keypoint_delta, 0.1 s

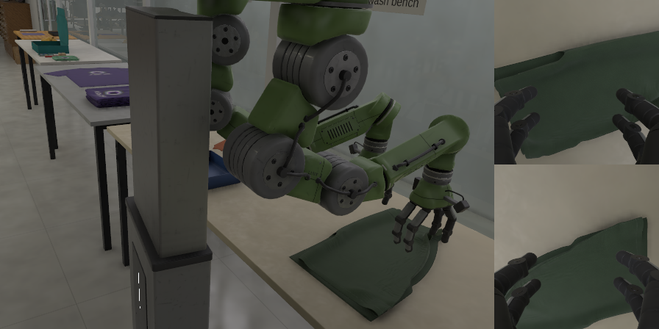R 440 510 859, 0 100 0, -91 0 -41, 95, tips 18 -55 147, 18 55 147, -18 55 147, -18 -55 146. L 354 510 1047, 0 100 0, 91 0 42, 94, tips 18 55 147, 18 -55 147, -18 -55 147, -18 55 147. Base. Camera 1459, 2 38 93, 100 -6 0

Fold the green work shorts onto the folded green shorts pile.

R500500500504499502495500498t500500500i500500500m500500500r500501500 L500500500504500502496500499t500500500i500500500m500500500r500500500 B501485546
